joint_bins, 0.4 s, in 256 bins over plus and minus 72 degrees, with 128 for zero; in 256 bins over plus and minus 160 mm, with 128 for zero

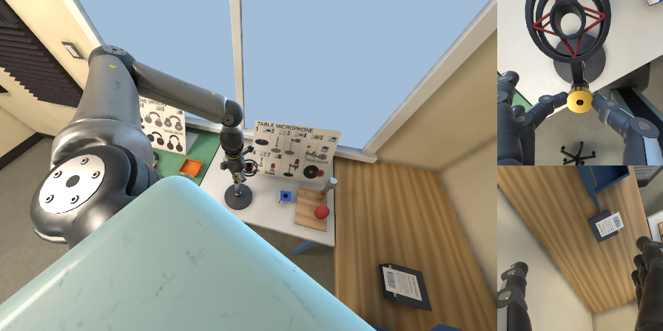R joints -3 130 -6 105 -68 35 21, 408 -535 474, 0 0 -100, 0 100 0, 126, tips 0 -75 145, 23 74 147, 0 74 147, -23 74 147. L joints 98 66 -122 127 -68 -11 -136, 369 317 209, -1 -1 -100, -25 -97 1, 25, tips 0 22 144, 23 -78 145, 0 -21 146, -23 -78 145. Torso joints 887. Base. Head 38 55. Camera 112 45 823, 45 36 -82, 62 -78 0

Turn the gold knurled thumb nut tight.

128 128 128 128 128 128 128 255 128 128 128 128 128 128 128 128 128 128 128 128 128 128 128 128 128 128 81 51 128 142 133 128 128 128 128 108 137 128 128 128 127 128 128 128 128 128
